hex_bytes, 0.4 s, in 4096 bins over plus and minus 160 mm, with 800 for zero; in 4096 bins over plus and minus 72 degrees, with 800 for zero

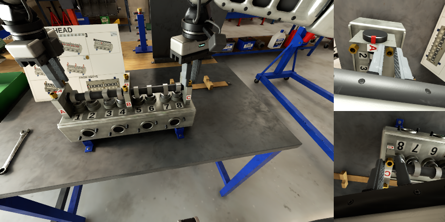R 67 229 347, 0 100 0, -85 0 -53, 21. L -311 230 345, 0 100 0, -7 0 100, 20. Base. Head -9 46. Camera 433, 0 72 69, 100 0 0

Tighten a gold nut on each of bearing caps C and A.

7FC8047FE805804730FFF8028048037FD800730FFF800800800800800
